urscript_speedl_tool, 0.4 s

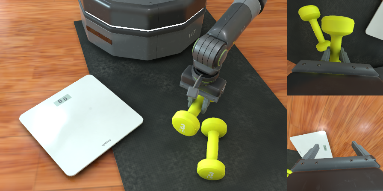R -440 597 685, 0 100 0, -61 0 79, 110. L 167 705 571, 0 100 0, -84 0 54, 31. Camera 852, 1 76 65, 100 -1 0

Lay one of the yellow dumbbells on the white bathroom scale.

speedl(in_tool([0.000, 0.000, 0.000, 0.00, 0.00, 0.00]), a=5) # right
rq_move(0) # right
speedl(in_tool([0.085, 0.219, 0.018, -0.01, 0.01, 0.14]), a=5) # left
rq_move(255) # left
